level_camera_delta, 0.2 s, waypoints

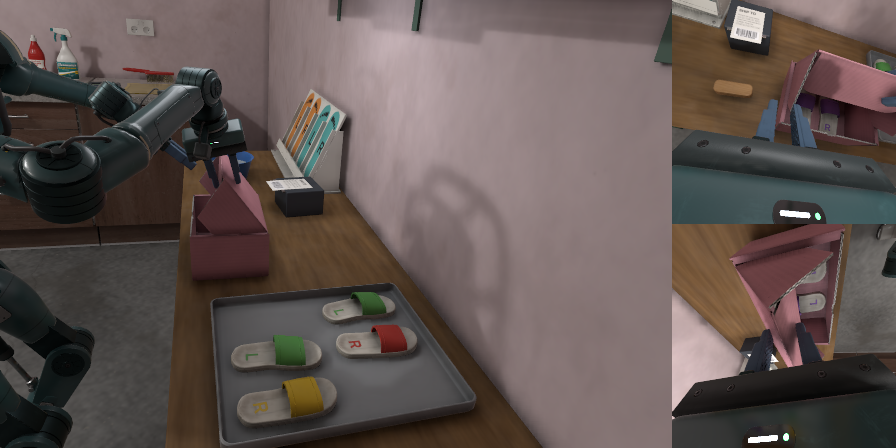R -201 323 894, 13 92 36, -95 22 -22, 33. L -316 338 1033, 73 66 19, 28 -3 -96, 20. Base. Camera 517, 3 41 91, 100 -8 0

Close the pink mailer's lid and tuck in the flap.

R487519497504499483498 L491499529499499501501 B500500500
